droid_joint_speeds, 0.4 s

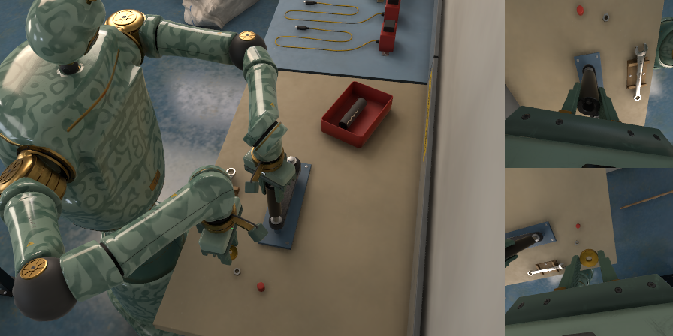R joints 124 49 -112 111 -105 100 -152, 448 -230 1080, 1 0 -100, -2 -100 -1, 33. L joints 93 5 -85 78 124 -115 -2, 485 -28 1008, 0 0 -100, -92 40 0, 31. Torso joints 340. Base. Camera 706 -656 1955, -24 57 -78, 96 25 -11

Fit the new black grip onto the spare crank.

[0.00, 0.00, 0.00, 0.00, 0.00, 0.00, 0.00, 0.79, -0.14, 0.00, -0.03, -0.02, -0.19, 0.10, -0.08, 1.00, 0.000, 0.000, 0.000, 0.000]
